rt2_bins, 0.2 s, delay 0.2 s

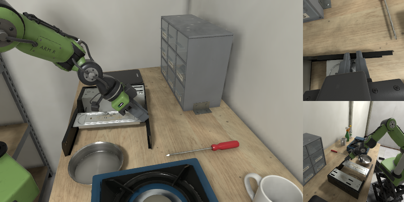R 232 510 939, 45 46 -77, 70 -71 0, 13. Camera 563 84 1335, -48 69 -54, 83 56 -2

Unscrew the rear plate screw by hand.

0 128 128 128 128 126 97 219
